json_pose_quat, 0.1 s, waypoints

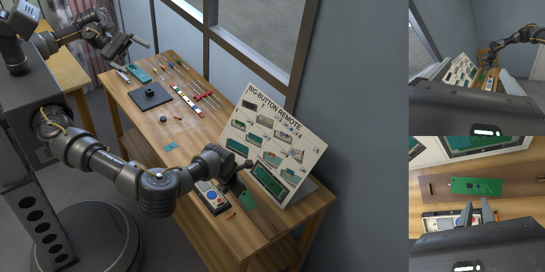R 532 -537 70, 37 8 -93, 11 -99 -5, 21. L 403 -104 444, 33 -94 -7, -87 -28 -40, 110. Base. Camera 10 -1120 1133, 39 59 -71, 83 -56 0
{"right": {"position": [0.532, -0.537, 0.070], "rotation": [0.033, -0.980, -0.048, -0.190], "gripper": 0.021}, "left": {"position": [0.403, -0.104, 0.444], "rotation": [0.271, 0.499, -0.534, 0.626], "gripper": 0.110}, "base": [0.000, 0.000, 0.000]}

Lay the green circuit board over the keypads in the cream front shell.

{"right": {"position": [0.577, -0.540, 0.049], "rotation": [0.049, -0.978, -0.081, -0.185]}}
